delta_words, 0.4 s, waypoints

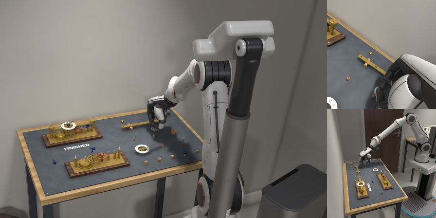R 47 1020 1647, -1 100 0, -42 0 91, 0, tips 24 52 155, 26 78 157, 9 62 90, -14 59 80, -31 59 73. Base. Camera 1067, 4 49 87, 100 -8 0

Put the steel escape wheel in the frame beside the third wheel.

R left 40 up 33 near 48 cw 2t501508497i501494497m500500499r499501499l500500499 B500500500
